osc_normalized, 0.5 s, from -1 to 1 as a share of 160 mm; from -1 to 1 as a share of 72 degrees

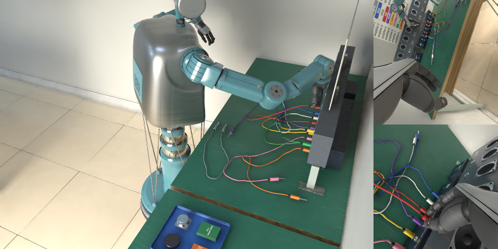R 608 -301 164, -20 -29 -93, 70 63 -35, 6, tips 18 31 126, 25 52 126, 4 52 126. L 369 440 203, 31 14 -94, -40 92 0, 24, tips 15 -27 124, 21 -66 125, 4 -66 125. Base. Camera -344 -1375 1114, 23 75 -62, 95 -32 -4

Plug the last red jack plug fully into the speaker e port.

[0.003, -0.003, 0.014, 0.074, -0.073, 0.001, 0.99, -0.007, 0.000, 0.000, 0.000, 0.000, 0.000, 0.000, 0.000, 0.000, 0.000, 0.000, 0.000, 0.000, 0.000, 0.000, 0.49, 0.000, 0.000, 0.000, 0.000, 0.000, 0.000, 0.000, 0.000, 0.000, 0.000, 0.000, 0.000]
